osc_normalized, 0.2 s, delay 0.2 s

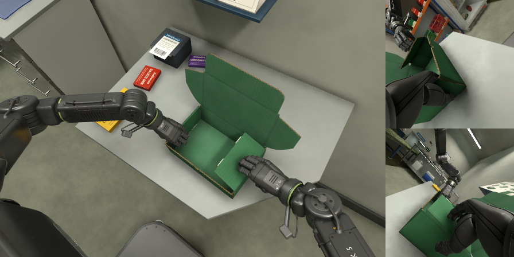R 476 -127 96, 13 42 -90, 2 90 43, 54, tips 13 5 104, 17 70 105, 4 73 105, -11 74 102, -23 76 91. L 459 142 25, 22 12 -97, -7 99 11, 4, tips 13 -45 102, 18 -61 105, 4 -63 104, -11 -64 102, -23 -73 92. Base. Camera 267 -164 751, 32 34 -89, 61 -79 -8

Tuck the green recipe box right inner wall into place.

[0.000, 0.004, -0.044, -0.045, 0.086, 0.033, -0.09, 0.000, 0.013, 0.000, 0.000, -0.010, 0.000, 0.000, -0.015, 0.000, 0.000, -0.016, 0.000, 0.001, -0.022, 0.001, 0.001, 0.003, -0.001, 0.000, 0.000, 0.000, 1.00, 0.000, 0.000, 0.000, 0.000, 0.000, 0.000, 0.000, 0.000, 0.000, 0.000, 0.000, 0.000, 0.000, 0.000, 0.000, 0.000, 0.000, 0.000]
